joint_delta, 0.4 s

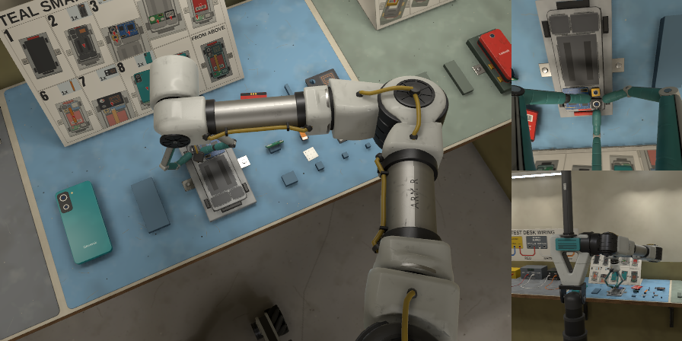R joints 73 40 -85 109 73 -88 14, 549 -132 -3, 0 0 -100, 57 82 0, 23, tips 0 -18 167, 15 9 168, -16 9 167. Torso joints 359. Base. Camera 115 -80 993, 33 -14 -93, -42 -91 -1

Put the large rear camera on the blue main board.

R499500500498500501499489t500506500i495497500m505497500 B500500500
